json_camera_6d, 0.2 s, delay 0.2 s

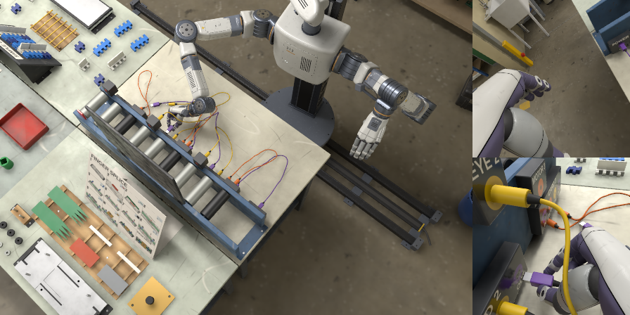R -294 -141 2040, -39 72 58, -73 -62 28, 5, tips 15 31 124, 16 57 126, 7 45 62, -10 43 56, -22 41 51. L 440 -59 1590, 3 38 93, 52 -80 31, 96, tips 15 12 123, 21 -106 124, 4 -106 125, -13 -107 122, -28 -104 102. Base. Camera 1880, -3 -38 -93
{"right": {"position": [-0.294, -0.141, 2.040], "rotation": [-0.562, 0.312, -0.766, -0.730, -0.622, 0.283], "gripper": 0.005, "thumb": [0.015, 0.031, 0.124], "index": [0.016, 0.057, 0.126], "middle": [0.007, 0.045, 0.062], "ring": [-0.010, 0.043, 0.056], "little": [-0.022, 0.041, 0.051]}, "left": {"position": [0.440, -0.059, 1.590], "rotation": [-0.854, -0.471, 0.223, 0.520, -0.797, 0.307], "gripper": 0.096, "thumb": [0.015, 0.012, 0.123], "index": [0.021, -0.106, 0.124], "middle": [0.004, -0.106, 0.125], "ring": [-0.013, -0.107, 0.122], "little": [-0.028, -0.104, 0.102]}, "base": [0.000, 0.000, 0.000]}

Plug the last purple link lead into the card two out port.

{"right": {"position": [-0.303, -0.134, 2.037], "rotation": [-0.580, 0.296, -0.759, -0.708, -0.644, 0.290], "gripper": 0.000, "thumb": [0.016, 0.042, 0.121], "index": [0.018, 0.046, 0.122], "middle": [0.006, 0.045, 0.062], "ring": [-0.010, 0.043, 0.056], "little": [-0.021, 0.041, 0.051]}, "left": {"position": [0.440, -0.059, 1.590], "rotation": [-0.854, -0.471, 0.223, 0.520, -0.797, 0.307], "gripper": 0.096, "thumb": [0.015, 0.012, 0.123], "index": [0.021, -0.106, 0.124], "middle": [0.004, -0.106, 0.125], "ring": [-0.013, -0.107, 0.122], "little": [-0.028, -0.104, 0.102]}, "base": [0.000, 0.000, 0.000]}
